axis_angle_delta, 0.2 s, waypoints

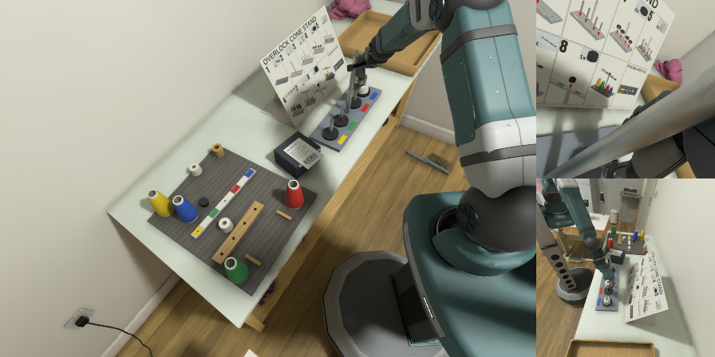R 98 -672 922, 0 0 -100, 4 -100 0, 32, tips 15 22 124, 21 69 125, 4 69 126. Base. Camera 380 178 1636, 7 -55 -83, -99 4 -11

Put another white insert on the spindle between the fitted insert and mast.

position: 0.0 0.0 -3.0; rotation: -0.29 -0.79 0.53 0.2; gripper: 1.7; thumb: 0.1 0.6 -0.1; index: 0.0 -0.4 -0.1; middle: 0.0 -0.3 -0.1
base: 0.0 0.0 0.0
